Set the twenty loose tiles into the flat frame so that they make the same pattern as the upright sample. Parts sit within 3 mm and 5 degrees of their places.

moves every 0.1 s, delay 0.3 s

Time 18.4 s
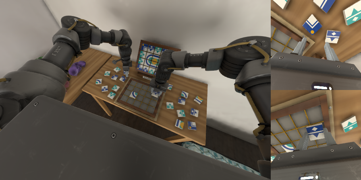C559 R536650335500600499589500455047e579554305 L482651386500600499493501600058e441558350

R499506505 L499506506
R499503502
R500501500
hold
hold
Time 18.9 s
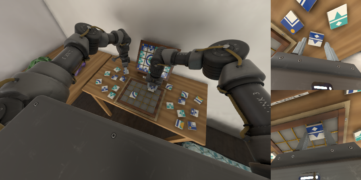C559 R533653344500600500590500457047e572557306 L479655396500600500483500599058e447563350

hold
hold
R501501500
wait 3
R500506500 L501507499
R499510501500499500500 L501512499
R499512501 L501515499
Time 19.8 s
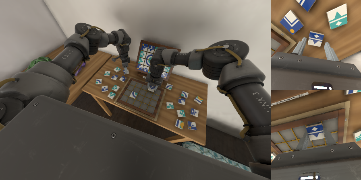C559 R533653344500600500590500457047e572557306 L479655396500600500483500599058e447563350

R499510501 L500513501
R500507500 L500509501
R500504499500500500511 L500505500500500500483
R500502500 L500503500
hold
